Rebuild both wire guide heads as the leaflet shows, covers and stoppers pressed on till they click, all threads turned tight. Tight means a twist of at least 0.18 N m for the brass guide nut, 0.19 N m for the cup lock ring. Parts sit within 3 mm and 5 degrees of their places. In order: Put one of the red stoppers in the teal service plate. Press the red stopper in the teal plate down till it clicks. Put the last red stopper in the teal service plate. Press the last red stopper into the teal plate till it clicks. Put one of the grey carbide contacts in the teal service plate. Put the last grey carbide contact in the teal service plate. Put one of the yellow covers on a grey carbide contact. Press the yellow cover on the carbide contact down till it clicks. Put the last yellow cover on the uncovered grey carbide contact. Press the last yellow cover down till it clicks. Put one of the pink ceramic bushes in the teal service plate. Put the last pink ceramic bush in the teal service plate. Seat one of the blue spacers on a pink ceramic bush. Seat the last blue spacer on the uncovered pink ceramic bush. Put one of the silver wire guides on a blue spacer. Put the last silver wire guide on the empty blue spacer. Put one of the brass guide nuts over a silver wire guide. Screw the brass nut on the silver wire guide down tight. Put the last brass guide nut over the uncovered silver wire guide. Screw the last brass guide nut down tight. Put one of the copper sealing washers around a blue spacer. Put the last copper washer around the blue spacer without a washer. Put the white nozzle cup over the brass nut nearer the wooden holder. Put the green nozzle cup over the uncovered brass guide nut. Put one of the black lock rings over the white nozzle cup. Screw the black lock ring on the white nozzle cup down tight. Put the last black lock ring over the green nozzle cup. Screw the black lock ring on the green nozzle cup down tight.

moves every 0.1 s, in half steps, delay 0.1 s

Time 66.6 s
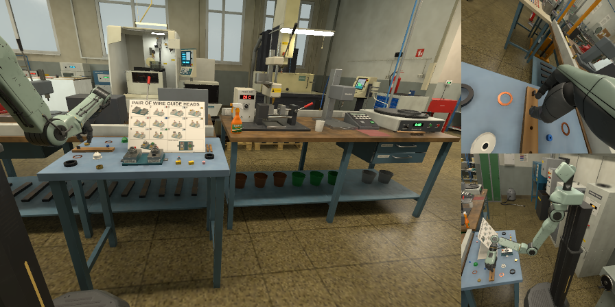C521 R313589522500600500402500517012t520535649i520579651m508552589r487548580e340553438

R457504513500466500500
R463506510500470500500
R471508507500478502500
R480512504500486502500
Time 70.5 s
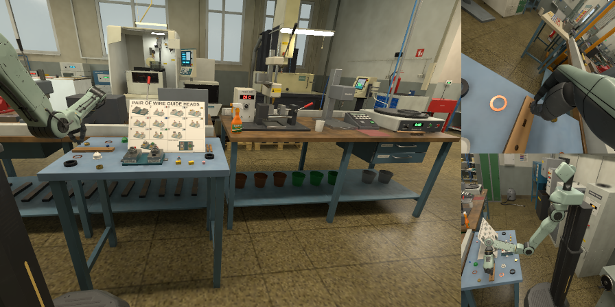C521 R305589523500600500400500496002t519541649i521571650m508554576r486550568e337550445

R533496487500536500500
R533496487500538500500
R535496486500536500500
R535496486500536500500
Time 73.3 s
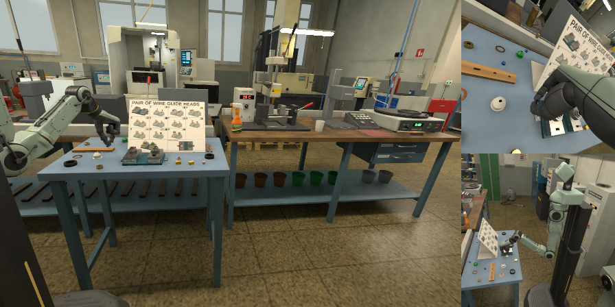C521 R358581502499600501535500594002t519541649i521571650m508554576r486551567e338562396

R533496487500536498500
R535494486500536498500
R535494486500536498500
R535494486498536500500
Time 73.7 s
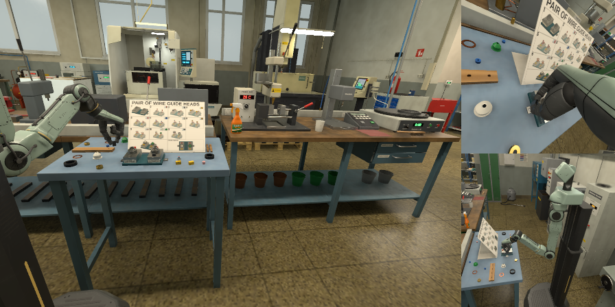C521 R365580499500600501560500580002t519541649i521571650m508554576r486551567e338562396

R533496487498536500500
R533496489498536498500
R533498489500536498500
R533500487500536498500
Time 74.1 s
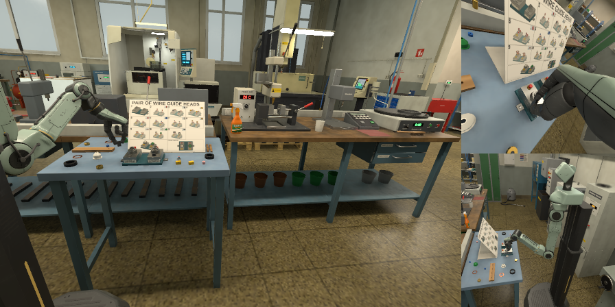C521 R373579496500600500580500560002t519541649i521571650m508554576r486551567e338562399

R535500486498536500500
R535502488498536500500
R531504489500534498500
R529508489500532498500
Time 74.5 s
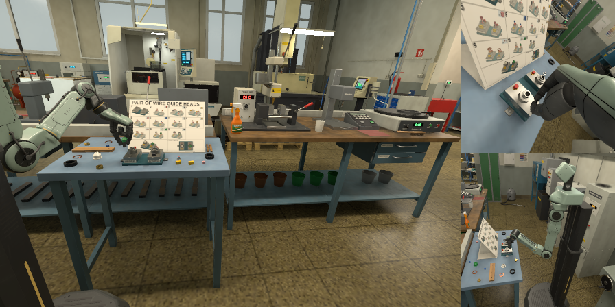C521 R380579493499600500594500535002t519541649i521571650m508554576r486551567e339562403

R523522490498526500500
R517534492498518500500
R508536497
R502528500500502498500
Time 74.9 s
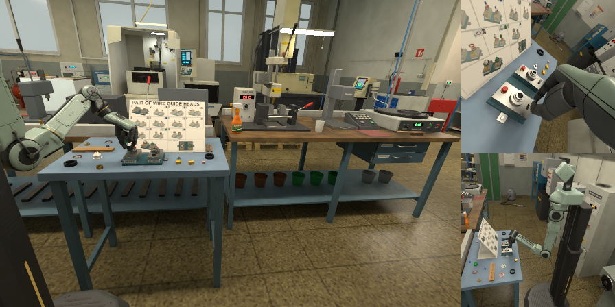C521 R385583491499600500598501518002t519541649i521571650m508554576r486551567e340562405

R500514500
R500504500
hold
hold
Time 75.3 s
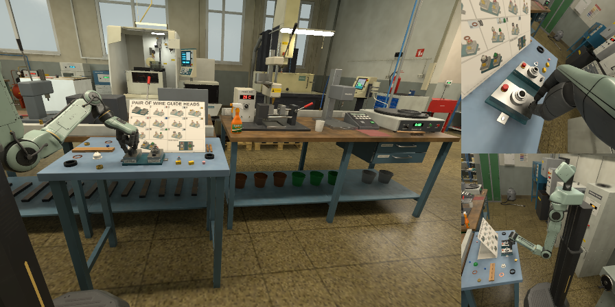C521 R386588490500600500599500515002t519541649i521571650m508554576r486551567e339562403

hold
R496502500500504500500
hold
R496502500500504500500
R498504500
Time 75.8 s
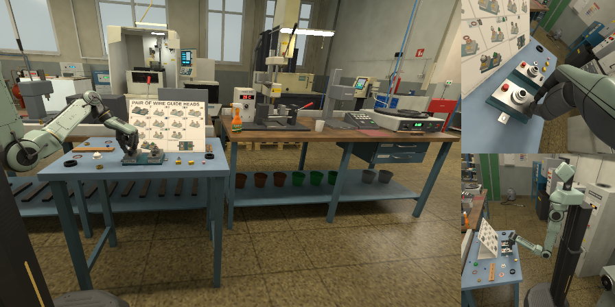C521 R386588490500600500599500513002t519541649i521571650m508554576r486551567e339562404

R500504500t502510497i501492498
R502504498
R500506498
R500506500
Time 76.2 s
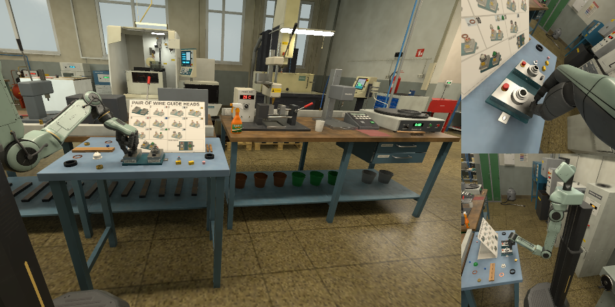C521 R386589490500600500599500512002t520542649i521572651m508554576r486551567e339562404

hold
R500504500
hold
hold
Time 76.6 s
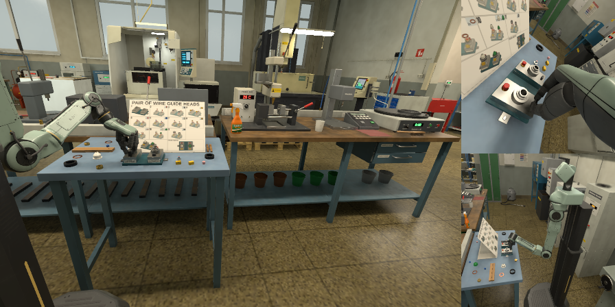C521 R385590491500600500599500512002t520542649i521572651m508554576r486551567e339562403

R502500498
R502498498
R500496500
R500494500
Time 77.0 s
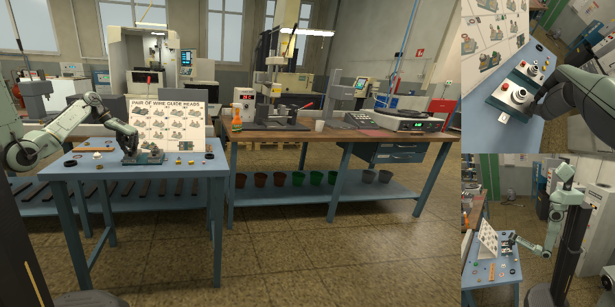C521 R386589490500600500599500512002t520542648i521572651m508554576r486551567e339562403

hold
R498498500
hold
hold
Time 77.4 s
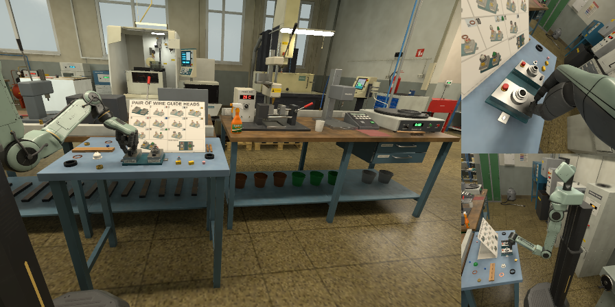C521 R385589490500600500599500512002t520542648i521572651m508554576r486551567e339562404

hold
R500500502
R498500502
R498500502500498500500
R498502500
R500504498
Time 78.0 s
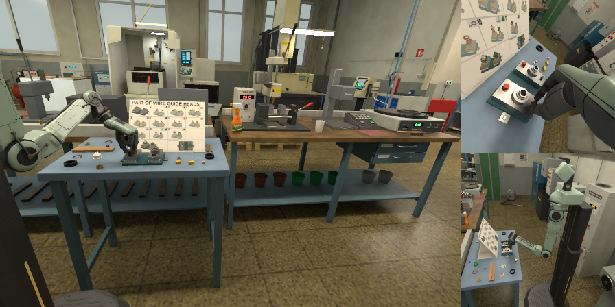C521 R385589491500600500599500513002t520542648i521572651m508554576r486551567e339562404

R502504498
R502504500
R500506500
hold
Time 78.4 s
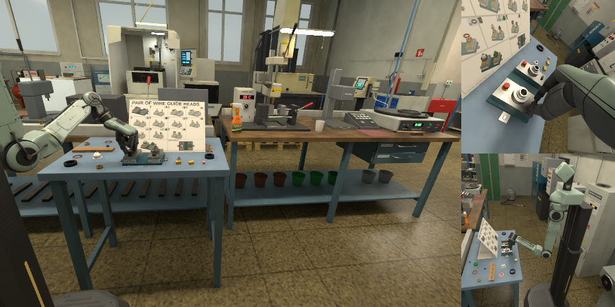C521 R385589491500600500599500513002t520542648i521572651m508554576r486551567e339562403

hold
hold
R498500500
R498496500
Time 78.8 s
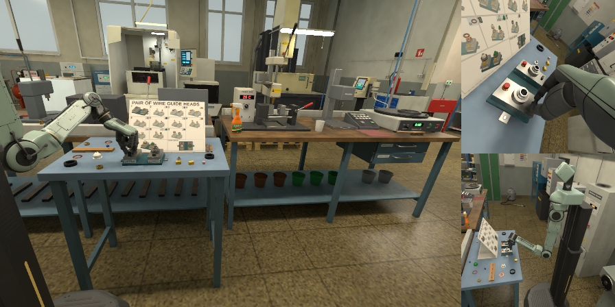C521 R385590491500600500599500513002t520542648i521572651m508554576r486551567e339562403

R500494500
R500494500
R500496500
hold
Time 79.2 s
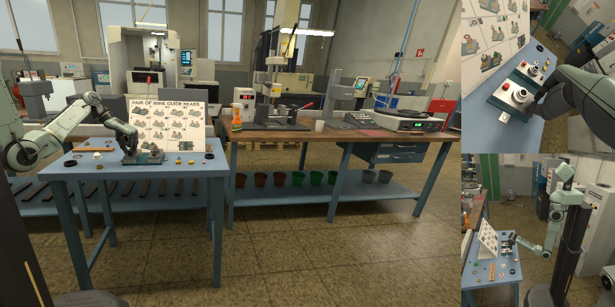C521 R385589491500600500599500513002t520542648i521572651m508554576r486551567e339562404

Rt501508498i502490497
R502498500
hold
R500500500
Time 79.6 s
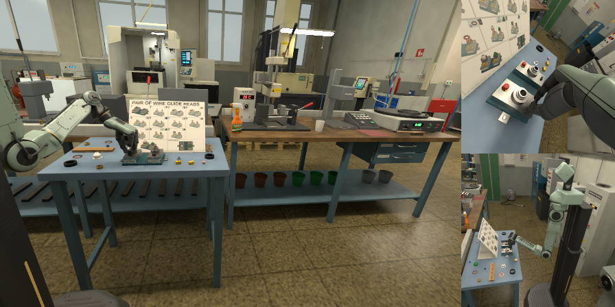C521 R385588491500600500599500513002t520542649i522572651m508554576r486551567e339562404

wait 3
R502502498
R502504498
R502504500
R502504500
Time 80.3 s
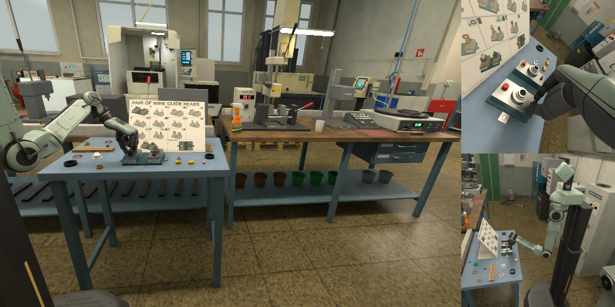C521 R386589490500600500599500513002t520542649i522572651m508554576r486551567e339562403

R502504498
R500506498
R500506500
hold
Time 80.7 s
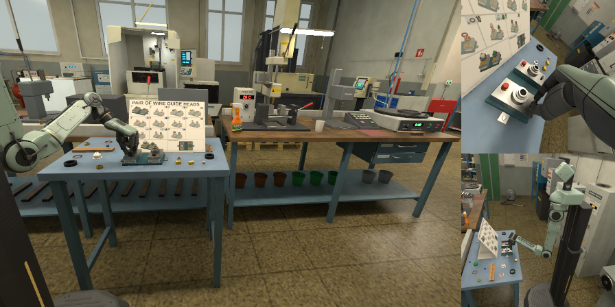C521 R386590490500600500599500513002t520542649i522572651m508554576r486551567e339562403

hold
hold
R500504500
R500508500
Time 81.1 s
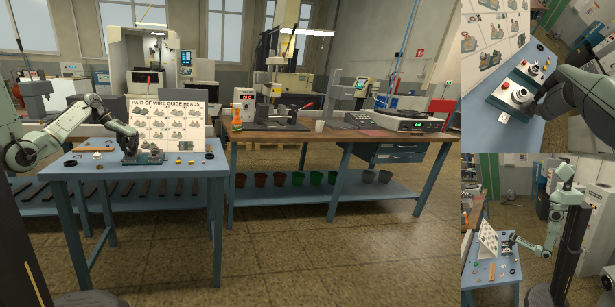C521 R386590490500600500599500513002t520542649i522572651m508554576r486551567e339562403

R500508500
hold
hold
Rt501507498i501493498
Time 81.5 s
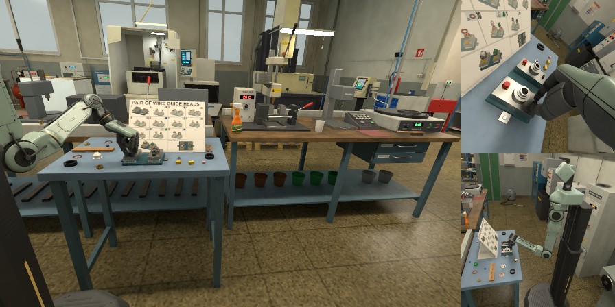C521 R386592490500600500599500513002t520541649i522572651m508554576r486551567e339562402

Rt500502499i500498499
Rt500499500i500501500
hold
Ri500501500
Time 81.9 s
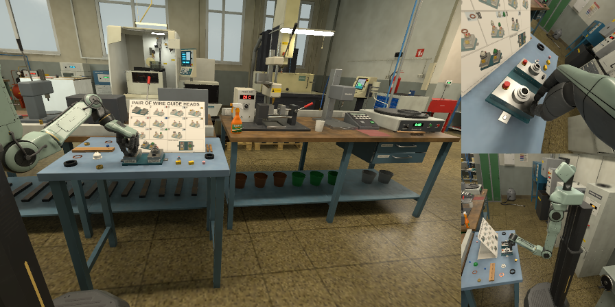C521 R386592490500600500599500513003t520540649i522572650m508554576r486551567e339562402

Rt500499500i500502500
Rt500497500i499504500
Rt500494500i499507500m500499503r500499504
Ri498507500m500497505r500499506
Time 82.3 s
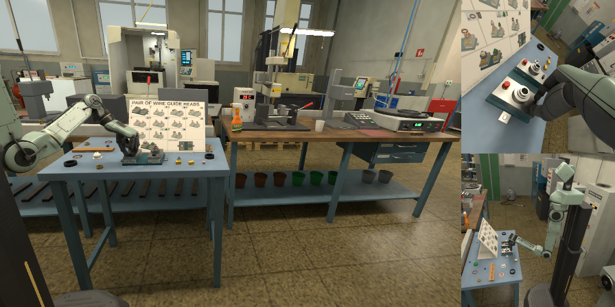C521 R386592490500600500599500513006t519538649i522574650m508554576r486551567e339562402

Rt500498500i499506500m500499509r500499506
Ri499503500m500501506r500499507
Rm500500504r500499506
Ri499500500m500500503r500499505
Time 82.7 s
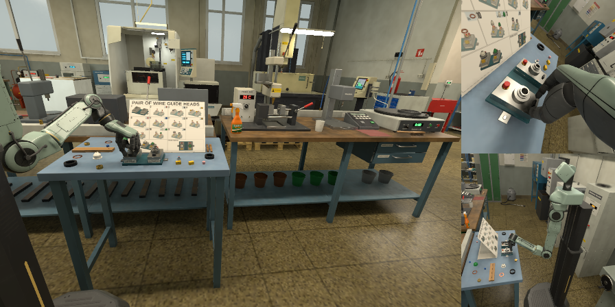C521 R386592490500600500599500513013t519534649i520581650m508552584r486550574e339562402

Ri500499500m500500503
Rt500501500m500501504
R500498500t501505499i501495499m500501501r500500499
R500490500t500499500i500497500m500500502r500500501
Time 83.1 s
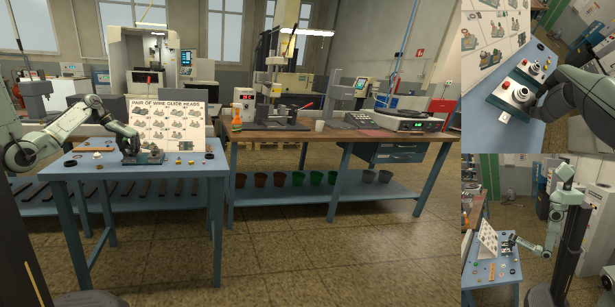C521 R386592490500600500599500513013t519535649i520581650m508552588r487549579e339562402

R500480500t500499500i500498500
R510466501500498500500
R526456501500494500500t500497500i500502500
R553464505500490500500t500495500i499505500
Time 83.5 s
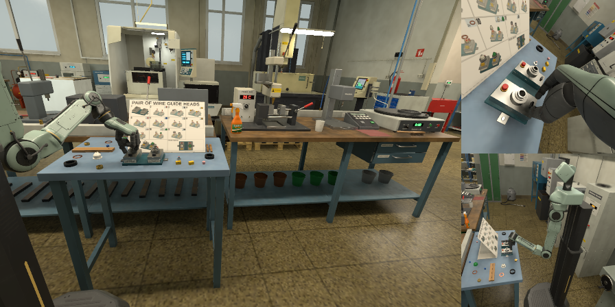C521 R387587490500600500599500514011t520535649i520578650m508552590r487549580e339562404

R579478508500486500500t500495500
R593490508500484500500
R599494508500482500500i500501500
R601502508502482500500
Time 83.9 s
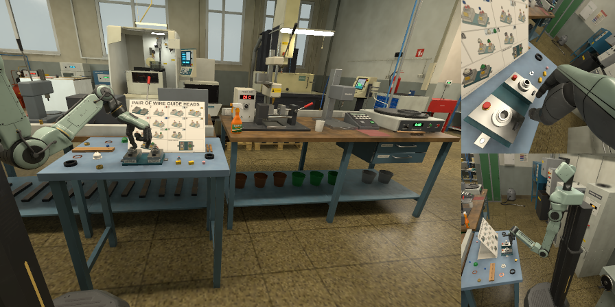C521 R402582492500600500597500524018t519530649i520583650m508552590r487549580e343561409

R600506510502482498500
R598514510502482498500
R599522508502484498500
R599526506502484498500
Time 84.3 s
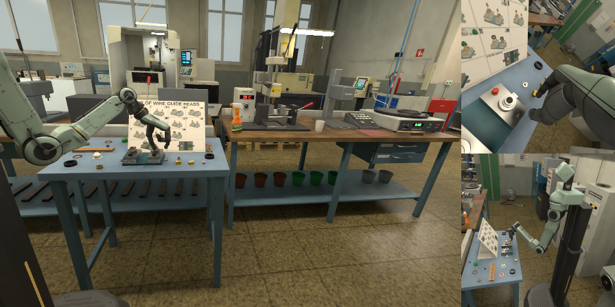C521 R424583494499600500593501537019t519530649i520583650m508552590r487549580e352560415

R597526508502482498500
R593526508502482498500
R587526509502484498500
R573530506502488498500
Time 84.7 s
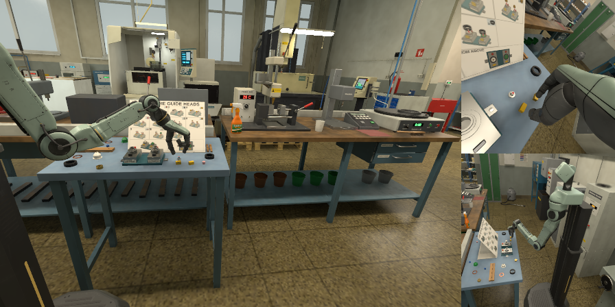C521 R446589495499600500587501549019t519530649i520583650m508552590r487549580e363556420

R553532505502492498500
R528528503500494498500
R508522503
R500514502502500498500
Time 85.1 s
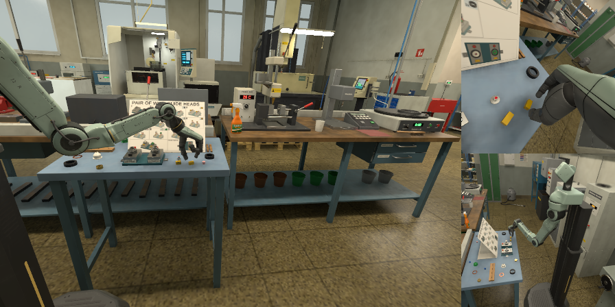C521 R458595496499600500583501555019t519530649i520583650m508552590r487549580e370553423

R498506500
hold
hold
hold
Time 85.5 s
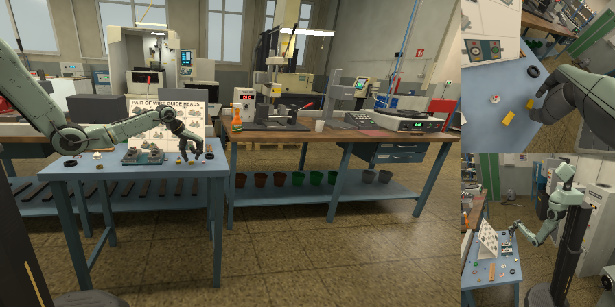C521 R458597496500600500583500556019t519530649i520583650m508552590r487549580e370553422

R498504500500502500500
R498508502500504500500t500502500i500498500
R498516504500504500500i500497500r500500499
R496520504t501506499i501494499m500500497r500500497
R496518504t500501500i500499500m499500500r500499500
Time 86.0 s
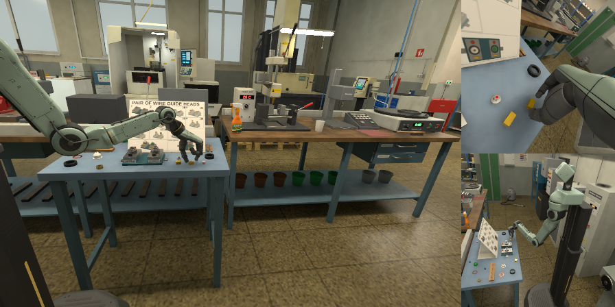C521 R458599497500600500584500554017t519531649i520581650m508552590r487549580e370554422

R496514504t500503499i500496499m500500499r500499500
R498508502t499499500i499501500m500500502r500500501
hold
hold
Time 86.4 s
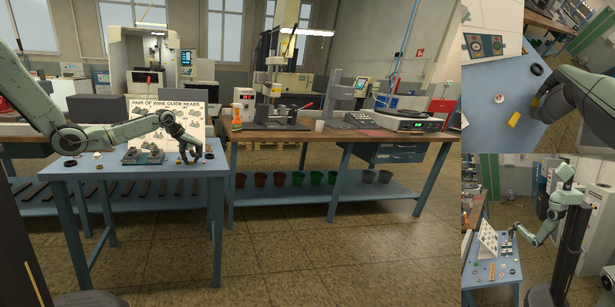C521 R458602498500600500584500554012t520534648i521578649m508552589r487548579e369554422

Ri500500501
Rt500503500i500497500
Ri500495500
Rt500503501i501494500
Rt500499500i500499500
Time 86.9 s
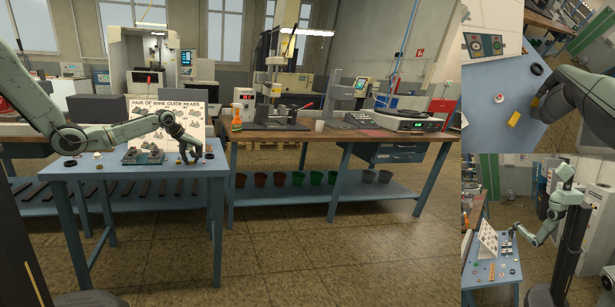C521 R458602498500600500584500554012t519534648i520578650m508552590r487549579e369554422

Rt501503499i501497499m500500498r500500499
Rt501507498i501494498m500499496r500500496
hold
Rt501508498i501493498m500500496r500500496
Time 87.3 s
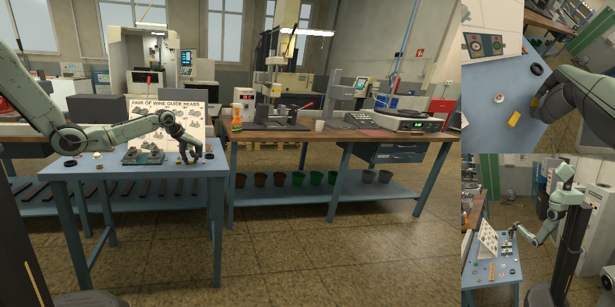C521 R458602498500600500584500554010t520535648i521575650m508552588r487549578e369554422

Rm500500496r500500497
Rm500500496r500500497
Rm500500496r500501497
hold
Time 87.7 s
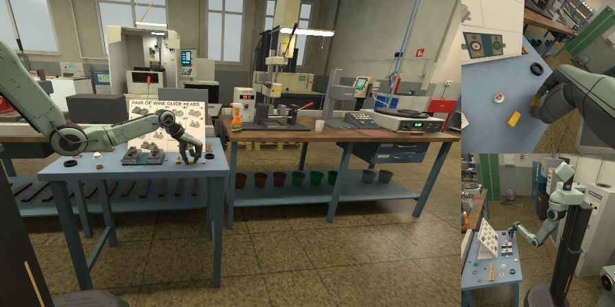C521 R458602498500600500584500554009t520536648i521575650m508552583r487549573e369554422

R500498500m500500496r500501497
R500490500
R498480500500502500500m500501497r500501497
R492464499
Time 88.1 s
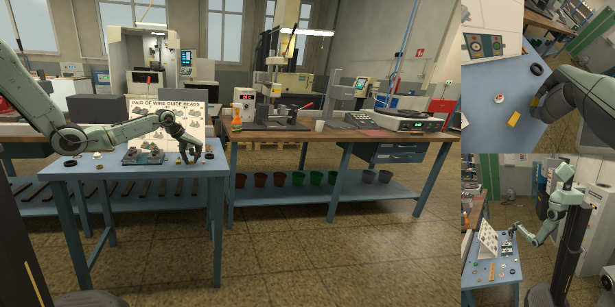C521 R458602498500600500584500554009t520536648i521575650m508552579r486550570e369554422

R480450498500504500500
R455450497500512500500m500501498r500501499
R431456497498520500500
R415464497498522500500
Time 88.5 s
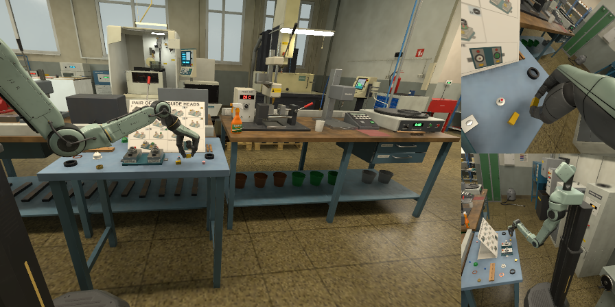C521 R453592497500600501587499550009t520536648i521575650m508553577r486551568e366555422

R409470493498524502500
R407474492498526502500
R407476494500526502500
R411482495500524502500
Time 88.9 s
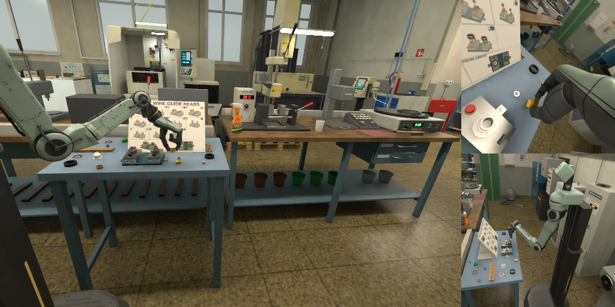C521 R433585496501600500595499533009t520536648i521575650m508554575r486551567e356558419

R417488497498522502500
R436508499498516502500
R458524498498510502500
R480530498
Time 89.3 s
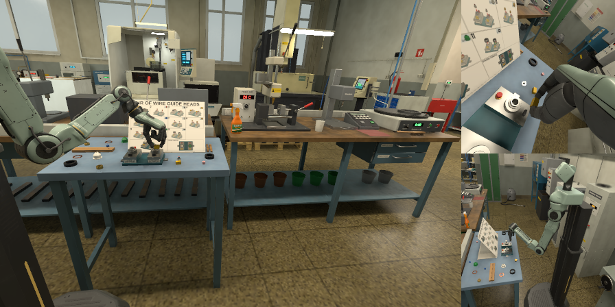C521 R416582495501600501599499517010t520536648i521575650m508554575r486551567e348560416

R494522501
R498512500
hold
hold
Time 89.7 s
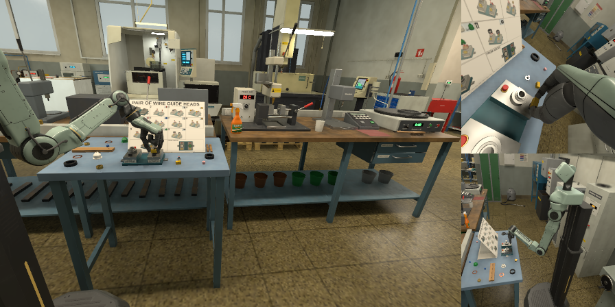C521 R413587495500600500599500515010t520536648i521575650m508554575r486551567e347560414

R500500500
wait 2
R498502500500504500500
R498502500500506500500
R498504500500504500500
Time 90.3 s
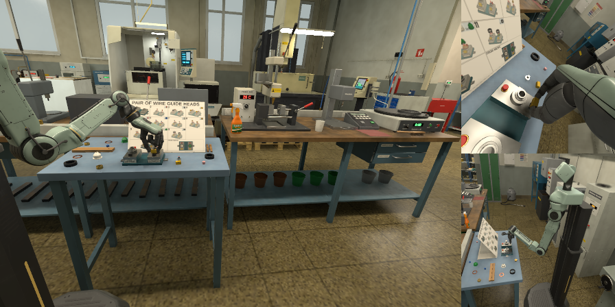C521 R413588495500600500599500514010t520536648i521575650m508554575r486551567e347560414

R500504498500504500500
R502506498
R502506498
R500506500
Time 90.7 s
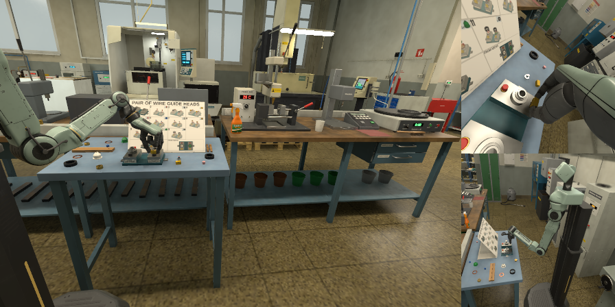C521 R413588494500600500599500511010t520536648i521575650m508554575r486551567e347560414

R498508500
R498510500
R500510500
hold
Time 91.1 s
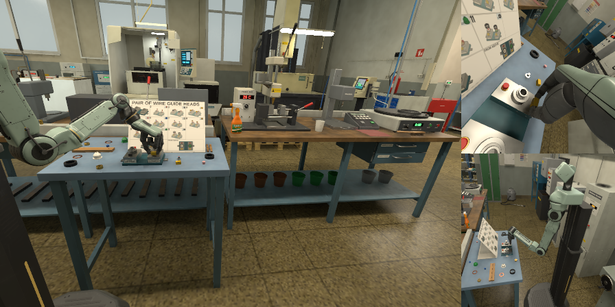C521 R413590494500600500599500511009t520536648i521576650m508554575r486551567e346560414

hold
hold
Rt500503499i500496499
Rt500499500i500499500
Ri500501500
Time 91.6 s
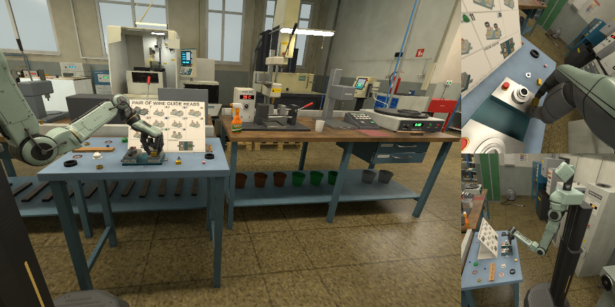C521 R413591494500600500599500511010t520536648i521576650m508554575r486551567e346560413

hold
Rt500499500i500501500
Ri500501500
Rt500496500i499504500
